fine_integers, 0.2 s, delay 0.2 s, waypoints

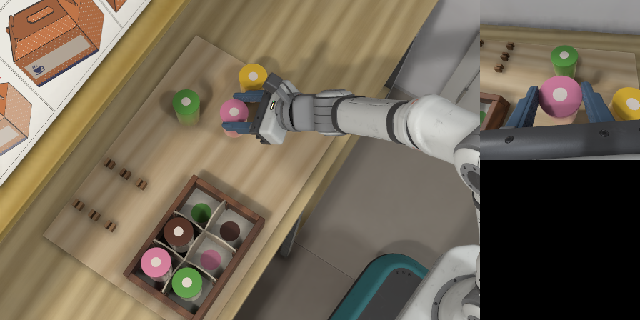R 645 -17 139, 76 26 -59, 32 -95 0, 53. Base. Camera 313 392 1334, 21 -27 -94, -79 -62 0
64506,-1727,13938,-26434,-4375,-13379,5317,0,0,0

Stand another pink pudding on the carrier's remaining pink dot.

60094,6623,18203,-24993,-7081,-12767,4540,-80,0,0
